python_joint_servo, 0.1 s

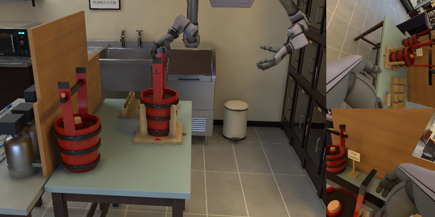R joints -2 1 117 -36 -90 85, 430 -377 368, 38 1 -92, 7 -100 2, 36, tips 15 20 124, 23 72 125, 5 71 125, -11 40 65, -27 37 59. L joints -28 40 128 90 -60 55, 278 163 362, -30 -95 -8, -72 17 67, 96, tips 15 12 123, 26 -105 124, 5 -106 125, -16 -106 122, -40 -102 103. Torso joints 784. Base. Camera 2235 -170 795, -93 -10 -37, -11 99 0
right.servo_j([-0.034, 0.010, 2.049, -0.626, -1.575, 1.487])
right.gripper.move(0.036)
right.move_thumb(0.015, 0.020, 0.124)
right.move_index(0.023, 0.072, 0.125)
right.move_middle(0.005, 0.071, 0.125)
right.move_ring(-0.011, 0.040, 0.065)
right.move_little(-0.027, 0.037, 0.059)
left.servo_j([-0.487, 0.697, 2.233, 1.567, -1.047, 0.960])
left.gripper.move(0.096)
left.move_thumb(0.015, 0.012, 0.123)
left.move_index(0.026, -0.105, 0.124)
left.move_middle(0.005, -0.106, 0.125)
left.move_ring(-0.016, -0.106, 0.122)
left.move_little(-0.040, -0.102, 0.103)
torso.move(0.784)
base.move(0.000, 0.000, 0.000)

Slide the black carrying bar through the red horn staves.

right.servo_j([-0.138, 0.015, 2.125, -0.619, -1.511, 1.541])
right.gripper.move(0.035)
right.move_thumb(0.015, 0.021, 0.124)
right.move_ring(-0.011, 0.040, 0.066)
left.servo_j([-0.490, 0.698, 2.234, 1.567, -1.046, 0.960])
